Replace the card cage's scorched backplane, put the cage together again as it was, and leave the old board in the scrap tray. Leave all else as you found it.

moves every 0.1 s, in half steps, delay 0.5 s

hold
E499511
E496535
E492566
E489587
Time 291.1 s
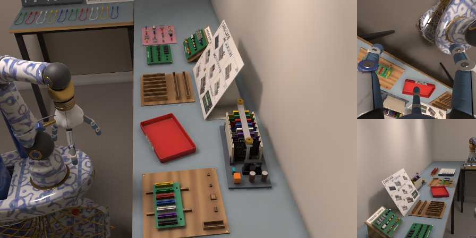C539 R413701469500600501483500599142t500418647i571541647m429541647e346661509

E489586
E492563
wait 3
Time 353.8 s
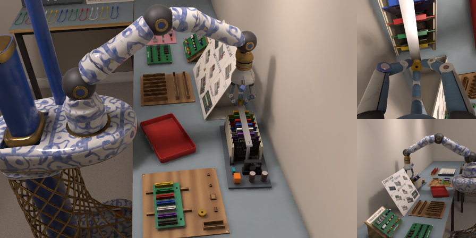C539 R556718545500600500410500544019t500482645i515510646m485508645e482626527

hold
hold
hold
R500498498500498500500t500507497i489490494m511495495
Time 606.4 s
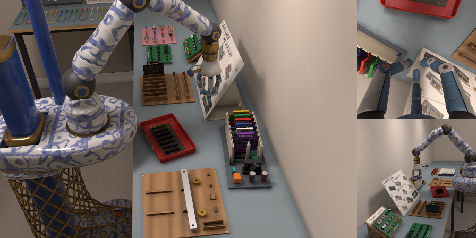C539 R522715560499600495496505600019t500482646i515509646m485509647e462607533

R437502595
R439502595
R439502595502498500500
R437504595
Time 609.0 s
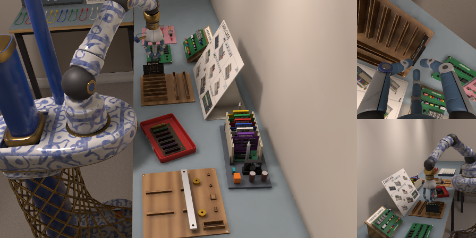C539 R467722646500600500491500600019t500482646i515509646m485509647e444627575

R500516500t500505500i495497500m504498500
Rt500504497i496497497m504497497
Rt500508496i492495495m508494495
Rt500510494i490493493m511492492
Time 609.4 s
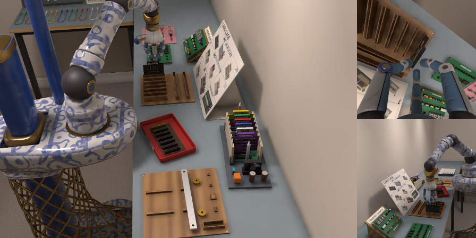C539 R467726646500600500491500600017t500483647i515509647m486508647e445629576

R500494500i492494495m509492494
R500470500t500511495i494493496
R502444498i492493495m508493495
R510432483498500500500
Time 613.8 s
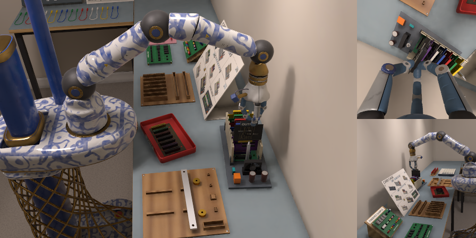C539 R559705498498600491499509600005t500487647i507506645m494506645e482622509

R498510498502502502500
R498510498
R500510498
R498510498
R500512500
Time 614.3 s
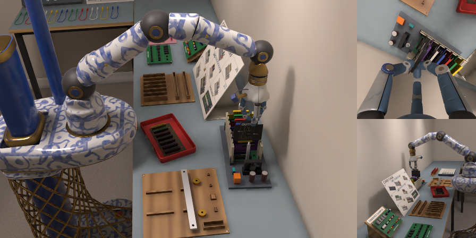C539 R559706498498600492499508600005t500487647i507506645m494506645e482622508

R500512500
R500512500
R498510500
R498506500
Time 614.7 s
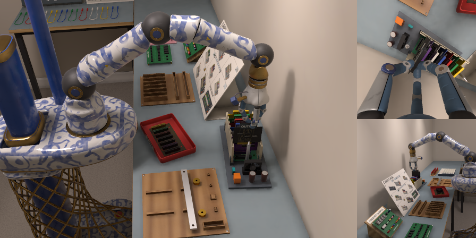C539 R559708498497600492500508600005t500487647i507506645m494506645e483623508

R500502500
hold
hold
R500518500
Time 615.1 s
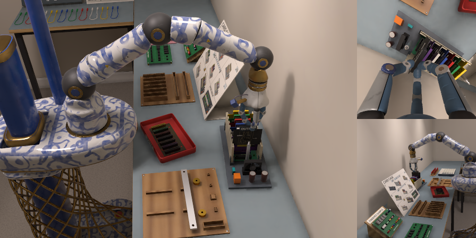C539 R559711498497600492500508600005t500487647i507506645m494506645e483624508

R500536500502500500500
R500546500
R498544500
R498540500
R500532500
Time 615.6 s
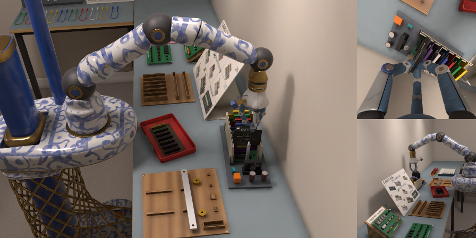C539 R559712498497600492500508600005t500487647i507506645m494506645e484625508

R500520500
hold
hold
R500500500t500508496i495495497m504494497
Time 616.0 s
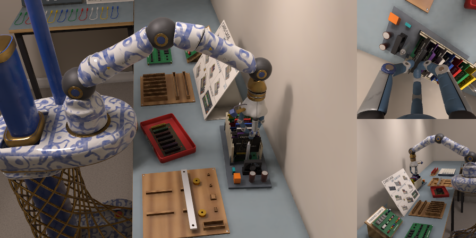C539 R559722498497600493500507600005t500487647i507506645m494506645e486628508

Rt500503499i498498499m502498499
Rt500499500i501500500m499500500
Rt500499500i501501500m499501500
Rt500499500i502501500m498501500
Rt500498500i502501500m498501500
Rt500499499i502501500m497501500
Ri502501500m497502500
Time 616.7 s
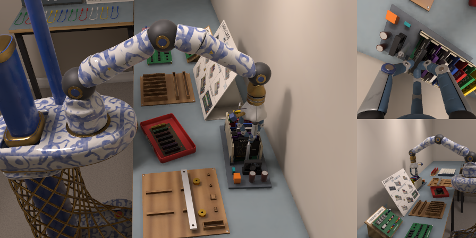C539 R559724498497600493500507600006t500485647i507506645m493506645e487629508

R500494502t500499500i503502501m496502501
R500466502t500493500i511505501m488506502
R498436500t500488500i517508501m480510502
R489430489500504498500t500485500i517508501m481509501
R478442478500508498500i511506501m489505501
R457466462502512498500
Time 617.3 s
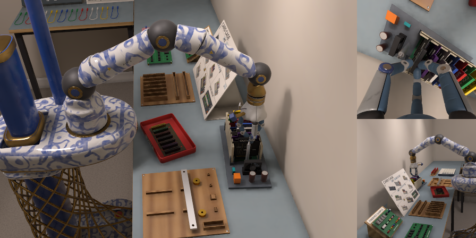C539 R559724498497600493500507600011t500483646i510507645m491507644e487629507

R438488448502516500500
R426508435502516500500
R422522433502516498500
R422530433502514498500
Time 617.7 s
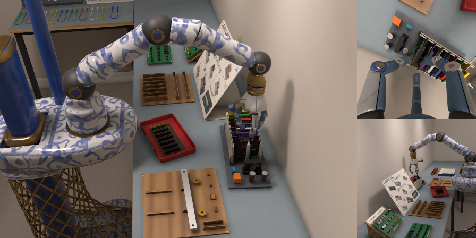C539 R556711496498600493503507600048t500468647i527516646m472516646e482622507

R422534435502514498500
R424540435502514500500e478482478
R424542435502514500500
R426544435502514500500
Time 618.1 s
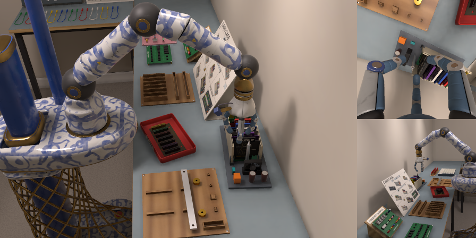C539 R542712484498600495514505599051t500466647i529517646m471517647e473612501

R425544437502514500500
R427546437502514500500
R431546442502514498500
R440542448502516498500
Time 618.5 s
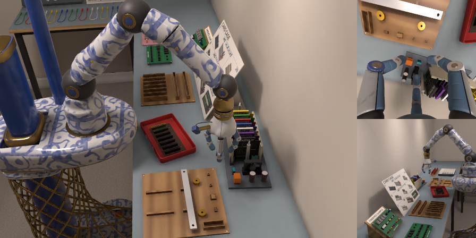C539 R526720470499600497524503597051t500466647i529517646m471517647e467608496

R451534459502514500500
R472526477500508500500
R491518491
R498510500
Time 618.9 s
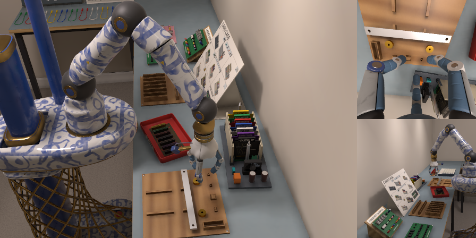C539 R511730458500600499534501594051t500466647i529517646m471517647e465608487

hold
hold
R502500500
R500502500500502500500
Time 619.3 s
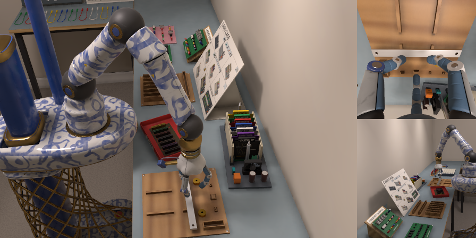C539 R504736452500600500540500592051t500466647i529517646m471517647e464610482

R490514499
R480528498502504500500
R478538498502504500500
R480538498500504500500t500503500i498499500m503499500
R488536501t500505500i497498500m504498500
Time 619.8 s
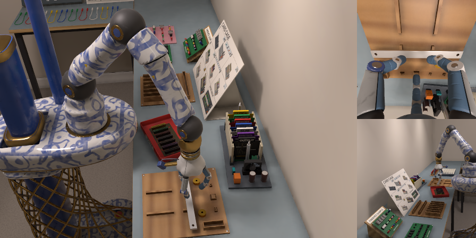C539 R505737452500600499540501592051t500466647i529517646m471517647e465610482

R494532499t500505500i497498500m504497500
R500520500t500505500i497498500m504497500
R500506500t500505500i497498500m504497500
R500500500t500505500i497498500m505498500
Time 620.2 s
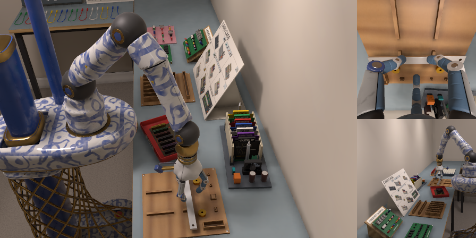C539 R501743451500600500542500591051t500466647i529517646m471517647e466613479

Rt500505500i497498500m505498500
Rt500505500i497498501m500501500
Rt500505500i497498501m498501500
Rt500499500i496498500
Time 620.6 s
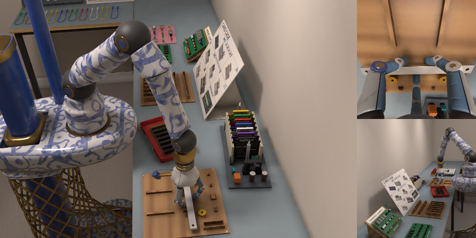C539 R500748451500600500543500590040t500473647i525515646m476514647e468616477

Ri495497500
Ri495497500
Ri495497500
R500500500i494497500
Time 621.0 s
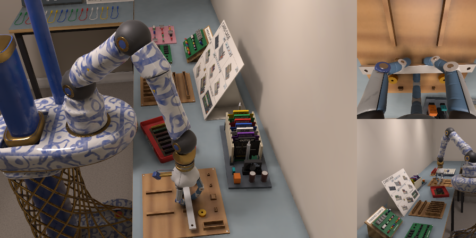C539 R500748451500600500543500590032t500479647i522513647m478513647e468616477

Ri494497500
Ri494497499
Ri493497499
Ri493497499
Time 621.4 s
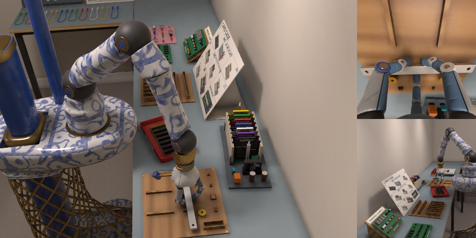C539 R500748451500600500543500590031t500477647i517510647m476514647e468616477

Ri493497499
Ri492497499
Rt500505499i493497496m507497498
Rt500509496i489495492m513494495
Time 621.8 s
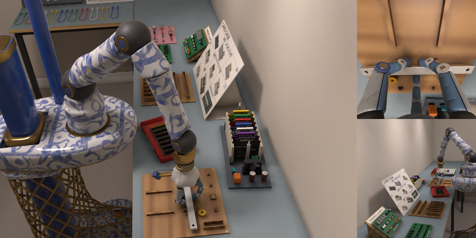C539 R500748451500600500543500590028t500477647i513506648m475514647e468616477

Rt500511495i485493489m517491493
Ri486495491
R500484500
R500464500t500503499
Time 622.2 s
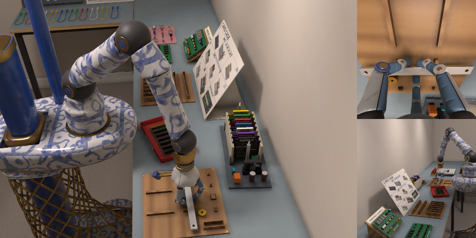C539 R500748451500600500543500590025t500477647i509504648m474514647e468616477

R509446511500502500500
R522436526
R538436546500502500500
R549442561502504498500
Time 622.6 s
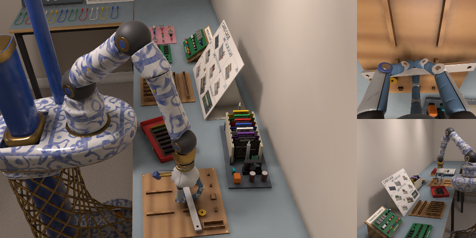C539 R500748451500600500543500590016t500486643i507498644m476512646e468615478

R556450569
R560456574500504498500
R560460574
R561464576500502498500e510498549
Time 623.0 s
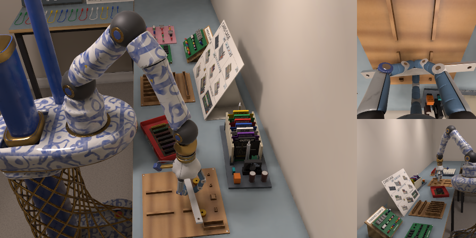C539 R503737455500600500544500590016t500487643i507498644m476512646e464608485

R563466576502504498500
R563468578i486499494
R563470578500504498500
R563472578
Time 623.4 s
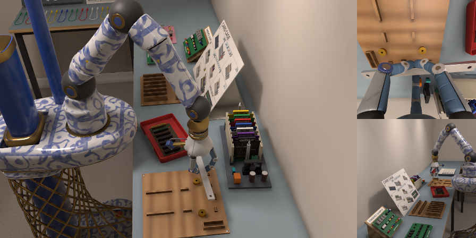C539 R515727470502600500546499589016t500487643i507498644m476512646e464605495

R563476578502502498500i486499493
R563478578502504498500
R563480578
R563482580500504496500
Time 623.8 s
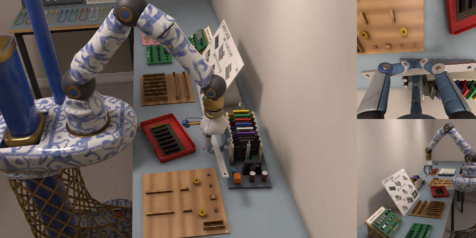C539 R528720486502600501548499588016t500487643i507498645m476512646e467606504

R556492569
R547502558502504498500
R529510537
R513514515
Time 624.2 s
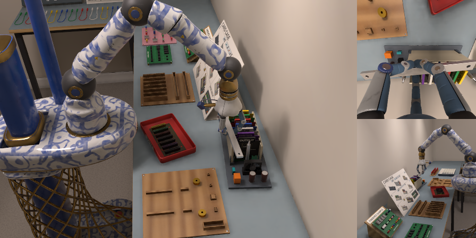C539 R541715502503600501551498586016t500486643i507498645m476512646e472610511

R502512502500500498500
hold
R498500498500500498500
hold
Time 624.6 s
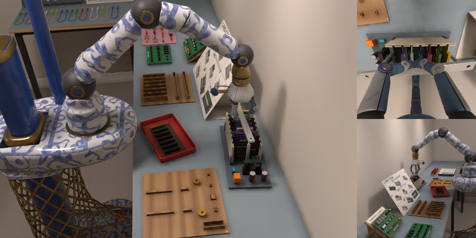C539 R552714516504600501553497585016t500486643i507498645m476512646e477616517

hold
Ri485500493
R500502500500506500500
R500506502500514500500
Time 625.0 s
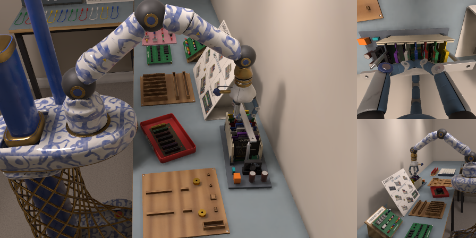C539 R553716517504600501553497585016t500486643i507498645m476512646e478617517

R500510502500516500500m515492494
R500508502
R500506500500504500500
R500502498m516494494
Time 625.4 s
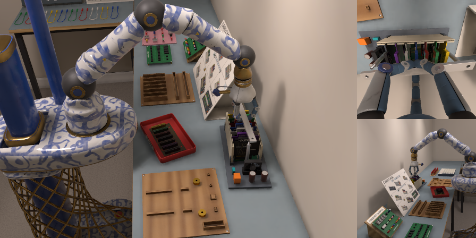C539 R553716516505600501553496585016t500486643i507498645m476512646e477617517

hold
R500500498
R500502500
R500506500
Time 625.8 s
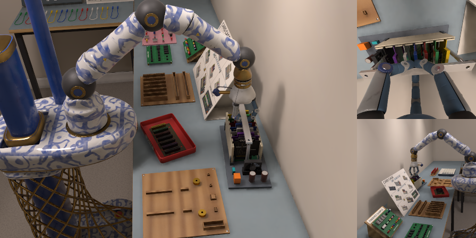C539 R553718517505600501560496580016t500486643i507498645m476511647e478617518

R500508500i485500492m516493494
R500498500
hold
Ri486500493
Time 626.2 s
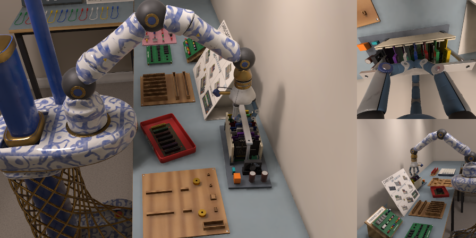C539 R553718517505600501560496580016t500486643i507498645m476511647e478618518

hold
hold
hold
hold
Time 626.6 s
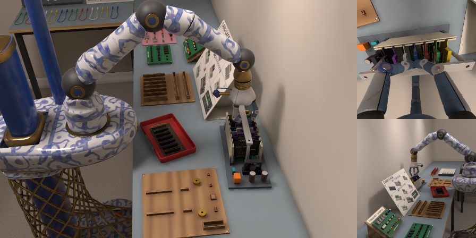C539 R553718517505600501560496580015t500487643i506498645m476511647e478618518

R498500498498498498500
R496500498498498496500
R496500500500498496500
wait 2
R500500498
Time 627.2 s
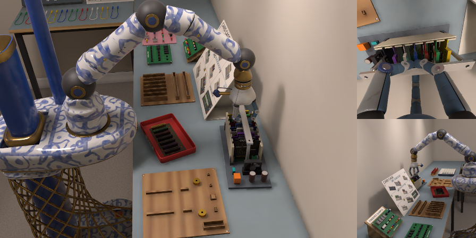C539 R553718517505600501560496580015t500487643i506497645m476511647e478618518

R500500498502500500500
Ri485501493
R500502500502500500500
R500504500502500500500
R500498500500500500500
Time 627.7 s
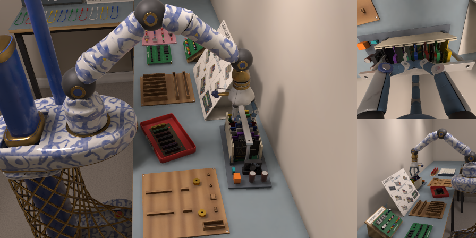C539 R553718517507600501559495581015t500487643i506497645m476511647e477617517

R500498500500500500500
hold
hold
hold
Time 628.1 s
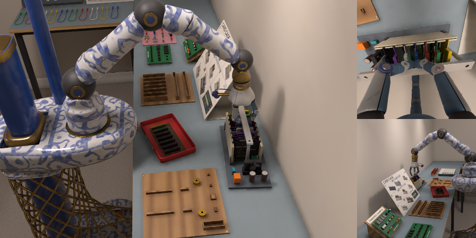C539 R553719516507600502559494580015t500487643i506498645m476511647e478617517

hold
hold
R498500498502498500500
R496500496502496500500
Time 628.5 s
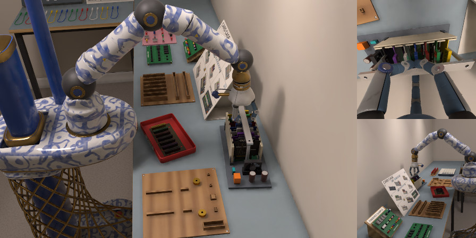C539 R553718516507600502559494580015t500487643i506498645m476511647e477617517

R496500496500496500500
R500500500500498500500
R500500500
R500500498
hold
R500502500502500500500
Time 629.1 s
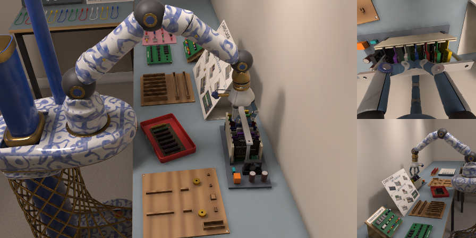C539 R552718516507600503558493582015t500487643i506498645m476511647e477616516

hold
R500504500504500500500
R500500500500500500500
R500498500500500500500
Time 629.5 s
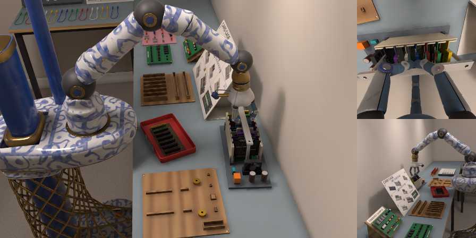C539 R552718516507600503557493582015t500487643i506498645m476511647e477616516

hold
hold
hold
hold
